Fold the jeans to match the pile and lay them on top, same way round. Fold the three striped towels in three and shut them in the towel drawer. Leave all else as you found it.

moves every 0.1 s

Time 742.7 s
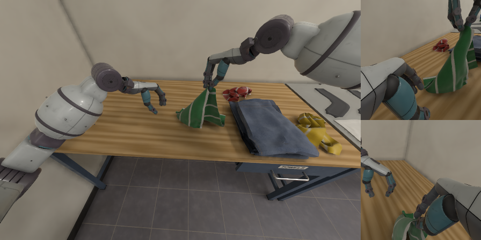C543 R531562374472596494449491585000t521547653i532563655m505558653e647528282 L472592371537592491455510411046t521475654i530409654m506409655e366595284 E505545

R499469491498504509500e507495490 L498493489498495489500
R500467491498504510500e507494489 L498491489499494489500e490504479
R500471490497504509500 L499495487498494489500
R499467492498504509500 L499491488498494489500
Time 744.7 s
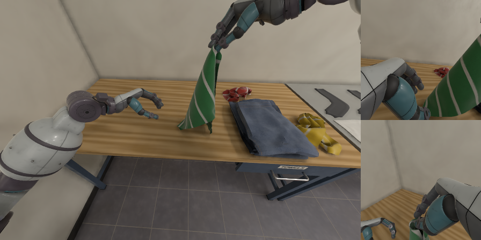C543 R528523362435576494471483594000t521547653i532563655m505558653e655523270 L473583355578563500485518403046t521475654i530409654m506409655e358608254 E505545

hold
hold
hold
hold
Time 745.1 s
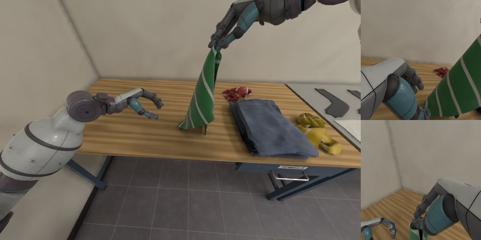C543 R528523362435576494471483594000t521547653i532563655m505558653e655523270 L473583355578563500485518403046t521475654i530409654m506409655e358608254 E505545

hold
hold
hold
hold
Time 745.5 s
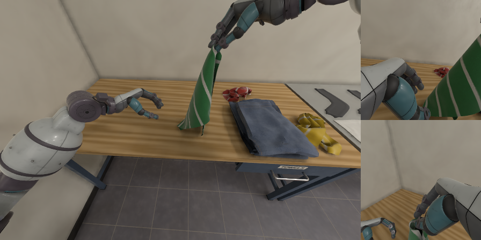C543 R528523362435576494471483594000t521547653i532563655m505558653e655523270 L473583355577563500485518403046t521475654i530409654m506409655e358608254 E505545

hold
hold
hold
hold
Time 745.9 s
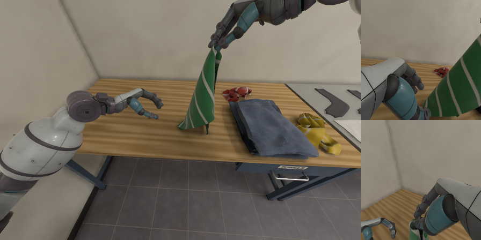C543 R528523362435576494471483594000t521547653i532563655m505558653e655523270 L473583355577563500485518403046t521475654i530409654m506409655e358608254 E505545

hold
hold
R500496501501501501500 L501501500500499500500
R500491502501502502500 L501501500500499499500
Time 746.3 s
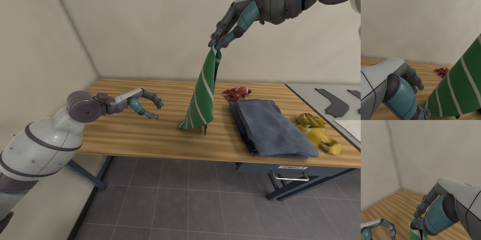C543 R528522362434575495472482594000t521547653i532563655m505558653e655523269 L474583355578563500486518403046t521475654i530409654m506409655e358608254 E505545

R501485502502502504500 L502501501499499499500
R501481503502503504500e502495496 L502501502499499499500
R501480503503503504500e500494498 L502502502499499498500
R500479503503503505500e501495497 L502501502
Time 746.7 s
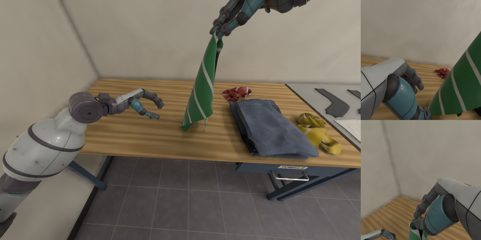C543 R528514364430571500477477595000t521547653i532563655m505558653e655521269 L474584356579561500488517402046t521475654i530409654m506409655e359610254 E505545

R501479504503503505500 L502501502500499498500
R501479504503503505500 L502501502
R501480503503503505500 L502502502499499498500
R501479503503503505500 L502502502
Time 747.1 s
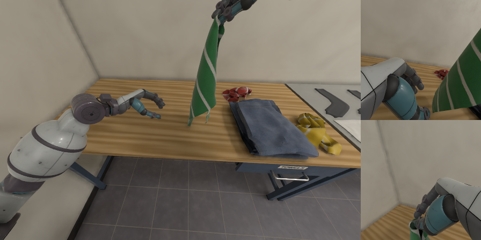C543 R528506365426567505482473595000t521547653i532563655m505558653e656520268 L475584357580560501489516402046t521475654i530409654m506409655e360611254 E505545

R501479503503503505500 L502502502499499498500
R500480503502503504500 L502501502
R500480504503503504500e499494500 L502501502499499498500
R500479504503503505500e500493498 L502501502
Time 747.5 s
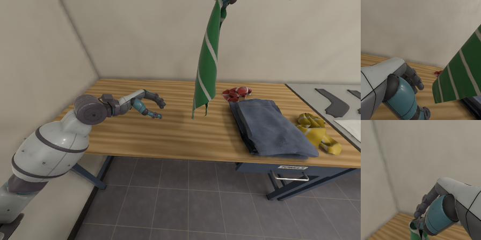C543 R528496368422561512489467594000t521547653i532563655m505558653e655518268 L476585357582557501491515402046t521475654i530409654m506409655e362613254 E505545

R501480503503503505500 L502502502499499499500
R501480503503503505500 L502501502500499498500
R500479503503503505500 L502501502500499498500
R500480504503503505500 L502502501
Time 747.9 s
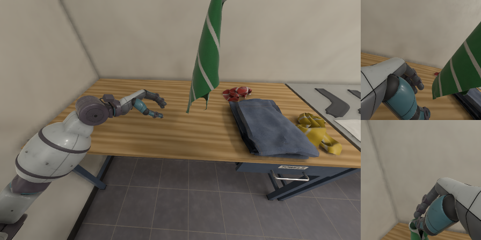C543 R528486369418555518495463593000t521547653i532563655m505558653e655516268 L477585358583555502492515401046t521475654i530409654m506409655e363614254 E505545

R500479504503503505500 L502502501499499499500
R501479504502503505500 L502501502499499498500
R501479503502503504500e499493500 L502501502499499498500
R501480503503503504500e499494500 L502501502
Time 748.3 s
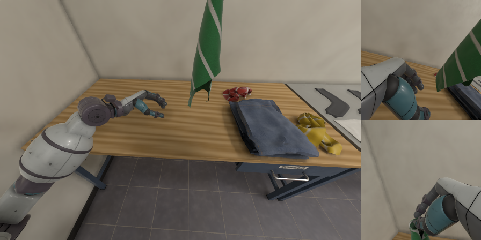C543 R529477371416549523502460592000t521547653i532563655m505558653e654514269 L478585359584554502494514401046t521475654i530409654m506409655e365616254 E505545

R500484502503503504500e498495501 L502501501500499499500
R500489502502502503500e499498501 L502501501
R500494501 L501501501500500499500
hold
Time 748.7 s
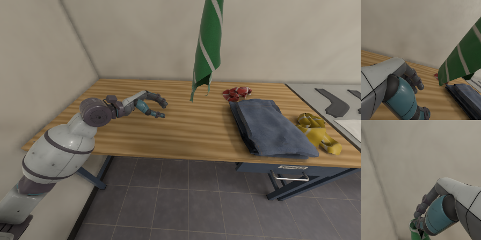C543 R529473372415545526505458590000t521547653i532563655m505558653e654513269 L479586360585552503495514401046t521475654i530409654m506409655e366617254 E505545

L500500500
R500500500
hold
hold
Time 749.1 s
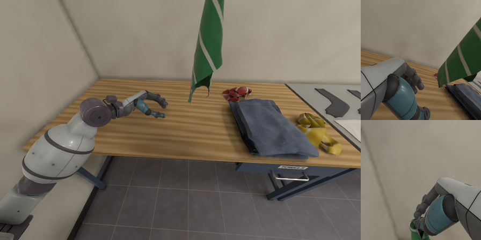C543 R529473372415545526505458590000t521547653i532563655m505558653e654513269 L479586360585552503495514401046t521475654i530409654m506409655e366617254 E505545

hold
hold
hold
hold
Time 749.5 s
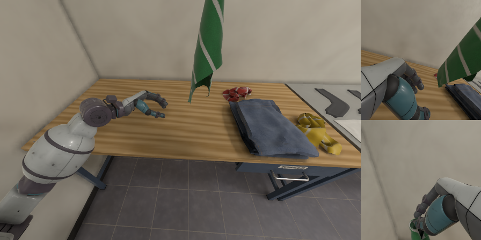C543 R529473372415545526505458590000t521547653i532563655m505558653e654513269 L479586360585552503495514401046t521475654i530409654m506409655e366617254 E505545

hold
hold
hold
hold
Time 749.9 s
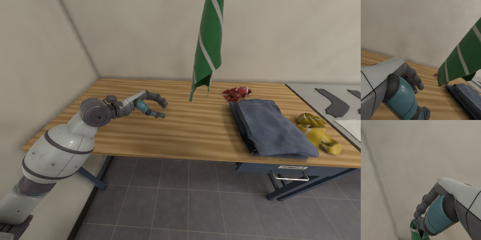C543 R529473372415545526505458590000t521547653i532563655m505558653e654513269 L479586360585552503495514401046t521475654i530409654m506409655e366617254 E505545

hold
hold
hold
hold
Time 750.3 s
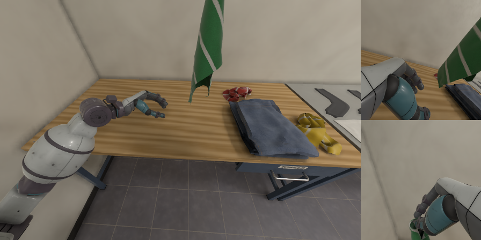C543 R529473372415545526505458590000t521547653i532563655m505558653e654513269 L479586360585552503495514401046t521475654i530409654m506409655e366617254 E505545

hold
hold
hold
hold
hold
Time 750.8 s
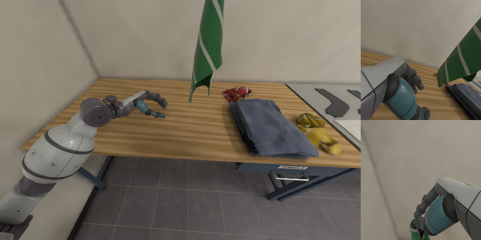C543 R529473372415545526505458590000t521547653i532563655m505558653e654513269 L479586360585552503495514401046t521475654i530409654m506409655e366617254 E505545

hold
hold
hold
hold
hold
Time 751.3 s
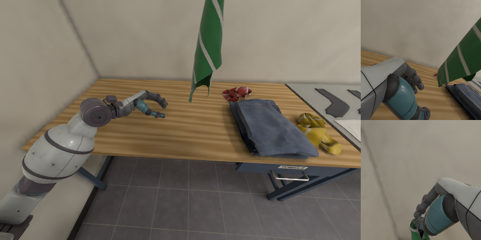C543 R529473372415545526505458590000t521547653i532563655m505558653e654513269 L479586360585552503495514401046t521475654i530409654m506409655e366617254 E505545

hold
hold
hold
R500499500 L501499499502500502500
L503498499505501504500
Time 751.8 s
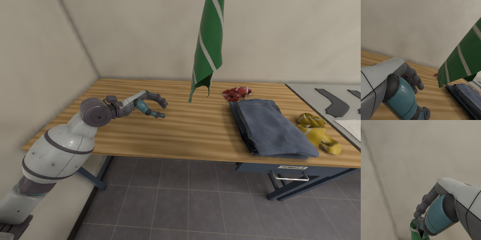C543 R529473372415545526505458590000t521547653i532563655m505558653e654513269 L479586360585553503495514401046t521475654i530409654m506409655e366617254 E505545

R500498500 L505496499508502506500
R500497500 L505496500510502507500
R500496500 L506495499511503508500
R500496500 L506495499511503509500
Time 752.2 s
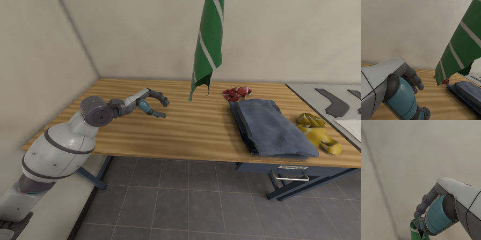C543 R529472372415545526505458590000t521547653i532563655m505558653e653513269 L481584359579561508489527404046t521475654i530409654m506409655e365615256 E505545

R500496500 L506495499512502509500
R500497500 L506496499512502508500
R500497500 L506496499511503508500
R500497500 L506496499511503509500
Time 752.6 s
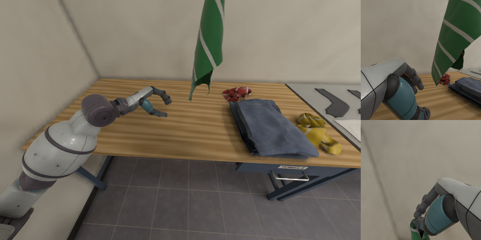C543 R529471372415545526505458590000t521547653i532563655m505558653e653512270 L483583359571568517481541411046t521475654i530409654m506409655e365613259 E505545

R500496500 L506495499511503509500
R500496500 L506495498511503508500
R500496500 L506495498512503508500
R500497500 L506496498512502508500
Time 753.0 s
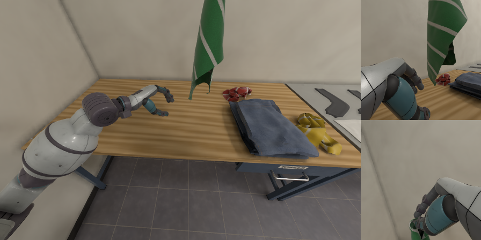C543 R529469372415545526505458590000t521547653i532563655m505558653e653511270 L485581359562574526472552420046t521475654i530409654m506409655e364611262 E505545

R500497500 L506496499511502508500
R500497500 L506496499511503508500
R500497500 L506496499511503509500
R500497500 L506497498511503509500
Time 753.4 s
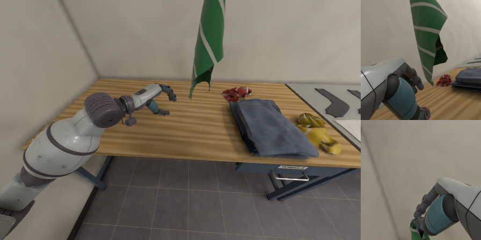C543 R529468372415545526505458590000t521547653i532563655m505558653e652511270 L487580359555576535463560429046t521475654i530409654m506409655e364610265 E505545

R501496500 L506496498511503508500
R501496499 L506496498512503508500
R500497499 L506496498512502508500
R500497500 L506497498511502508500
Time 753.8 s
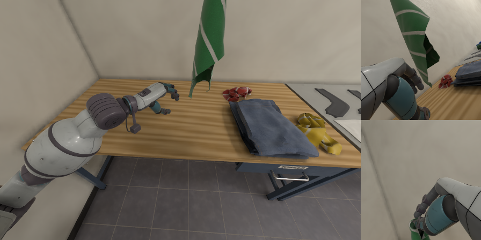C543 R529466372415545526505458590000t521547653i532563655m505558653e652511271 L490578359546575548451566443046t521475654i530409654m506409655e364608267 E505545

R500497500 L506497499511503509500
R500496500 L506497499511503509500
R500496500 L506497499511503508500
R500496500 L506497498511503508500
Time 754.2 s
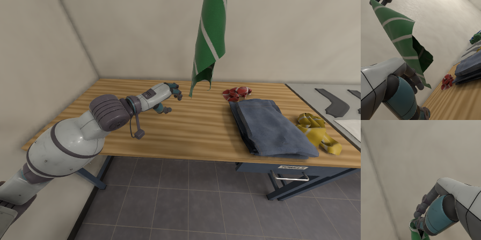C543 R529465372415545526505458590000t521547653i532563655m505558653e652510271 L492576359539572558441567456046t521475654i530409654m506409655e364607269 E505545

R500497500 L506497498512503508500
R500497500 L506497498512503509500
R500497500 L506498499511502509500
R500496500 L505497499511502508500
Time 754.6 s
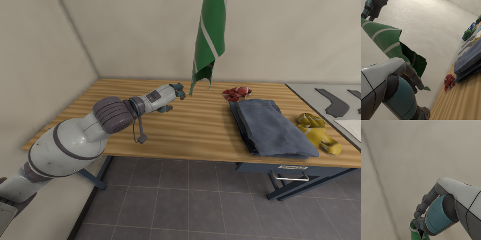C543 R529464372415545526505458590000t521547653i532563655m505558653e652509271 L494575359532565569431565470046t521475654i530409654m506409655e364605271 E505545

R500497500e500495498 L505497499511503508500
R500497500 L506497499511503508500
R500496499 L506497499511503508500
R500497500 L506498498511503509500
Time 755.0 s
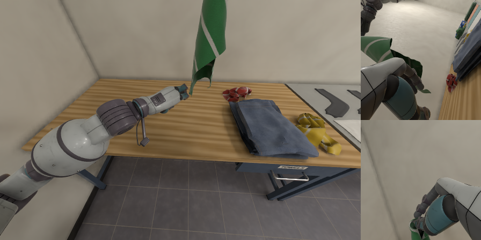C543 R529462372415545526505458590000t521547653i532563655m505558653e651508271 L497574359527557578422560483046t521475654i530409654m506409655e364603273 E505545

R500497500 L505498499511503509500
R500497500 L506498499511503508500
R500496500 L505497499512503508500
R500496500 L505498499512502509500
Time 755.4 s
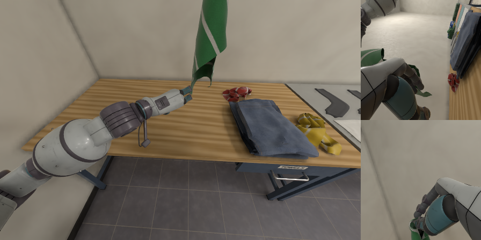C543 R529461372415545526505458590000t521547653i532563655m505558653e651508271 L498572359524548584415553494046t521475654i530409654m506409655e363601275 E505545

R500497500 L505498499511502509500
R500497500 L506498499511503508500
R500497500 L505497499511503508500
R500496500 L505499499511503508500
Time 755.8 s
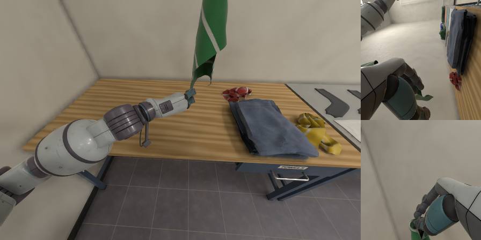C543 R529460372415545526505458590000t521547653i532563655m505558653e651507272 L501571358522534591409540507046t521475654i530409654m506409655e363599277 E505545

R500496500 L505498499511503509500
R500496500 L505498500511503509500
R500497500 L505498500511503508500
R500497500 L505498500511503508500
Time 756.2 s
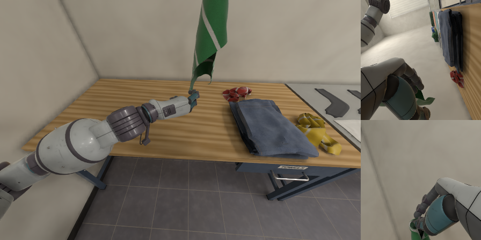C543 R529458372415545526505458590000t521547653i532563655m505558653e650507272 L503569358522521595405526516046t521475654i530409654m506409655e362596279 E505545

R500497500 L505498500511502509500
R500496500 L505498500511502509500
R500496500 L505498499511503508500
R500497499 L504498499511503508500
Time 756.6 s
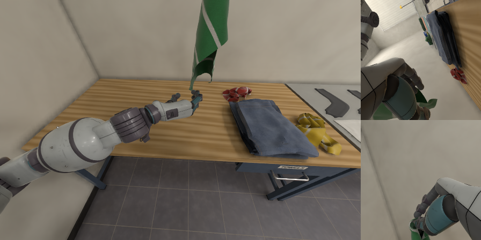C543 R529457372415545526505458590000t521547653i532563655m505558653e650506273 L505568358523508597403510522046t521475654i530409654m506409655e362593282 E505545

R500498499 L503498500509502507500
R501498500 L502499500506502505500
L501499500503501503500
hold
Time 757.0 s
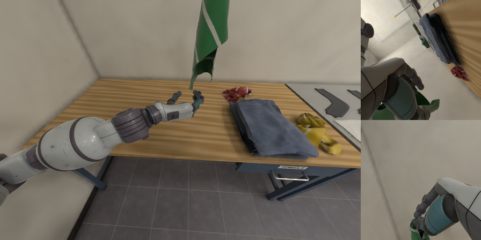C543 R529456372415545526505458590000t521547653i532563655m505558653e650506273 L506567358525500597403500525046t521475654i530409654m506409655e361590283 E505545

L501500500500500500500
hold
hold
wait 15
L501500504
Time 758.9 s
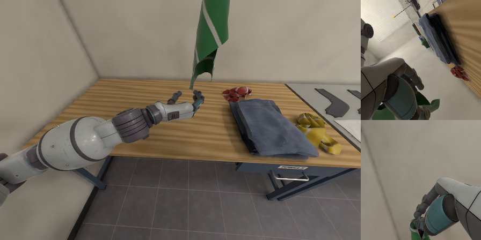C543 R529456372415545526505458590000t521547653i532563655m505558653e650506273 L506567358525500597403500525046t521475654i530409654m506409655e361590283 E505545

L502501509
L504502515
L505502519
L505501520
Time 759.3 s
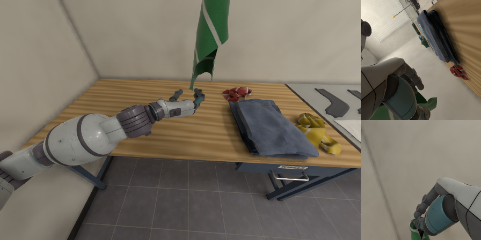C543 R529456372415545526505458590000t521547653i532563655m505558653e650506273 L508567364525500597403500525046t521475654i530409654m506409655e363590286 E505545

L505501520
L506502520
L506501519
L504501515
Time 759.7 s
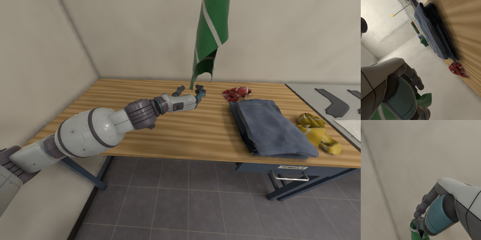C543 R529456372415545526505458590000t521547653i532563655m505558653e650506273 L510568372525500597403500525046t521475654i530409654m506409655e367589291 E505545

L503501511
L501500506
hold
hold
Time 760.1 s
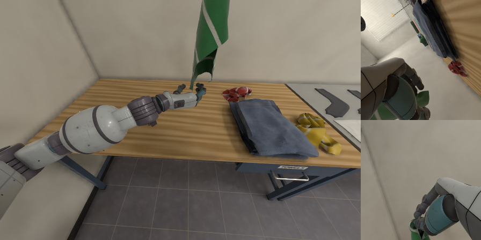C543 R529456372415545526505458590000t521547653i532563655m505558653e650506273 L511568376525500597403500525046t521475654i530409654m506409655e368589292 E505545

hold
Lt500496499i500501500m500502499
Lt500493499i500504500m500506499
Lm500505500
Lt500496500i500504500m500504500
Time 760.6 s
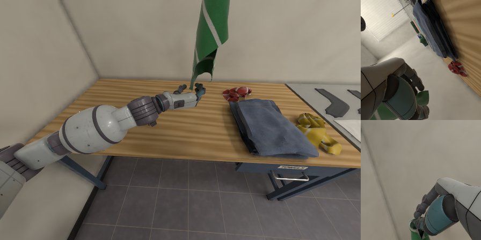C543 R529456372415545526505458590000t521547653i532563655m505558653e650506273 L511568376525500597403500525036t521469653i530413654m506414654e368589292 E505545

Lt500497500i500504500m500504500
Li500504500m500505500
Lt500497500i500504500
Lt500497500i500504500m500504500
